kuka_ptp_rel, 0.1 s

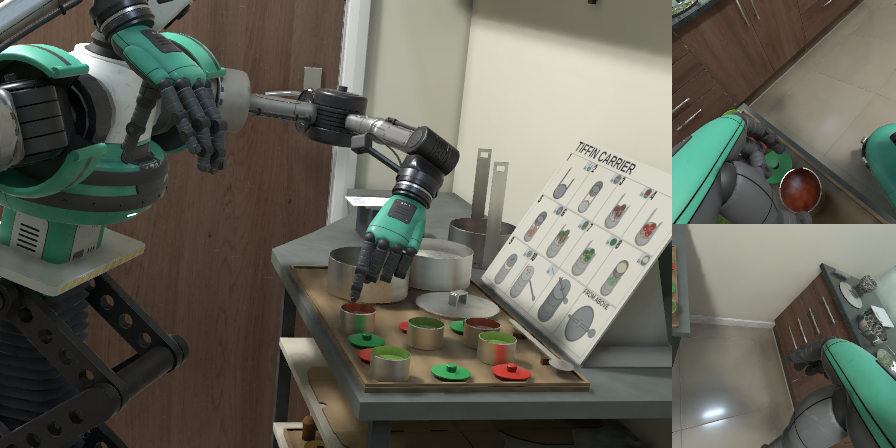R joints 118 100 -55 137 -81 102 -133, 327 -335 311, -1 0 -100, 98 -18 -1, 96, tips 15 -12 123, 21 106 124, 4 106 125, -13 107 122, -28 104 102. L joints 93 42 -83 95 116 -70 -33, 461 45 81, -28 1 -96, -6 100 3, 45, tips 15 -6 124, 15 -88 126, 6 -43 74, -10 -40 66, -21 -39 60. Torso joints 185. Base. Camera 838 -1458 535, -26 94 -23, 95 29 8

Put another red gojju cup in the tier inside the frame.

L: PTP_REL {A1 -1.02, A2 -0.06, A3 -0.23, A4 -0.34, A5 -0.58, A6 0.60, A7 -0.73}
L: GRIP(45.1)
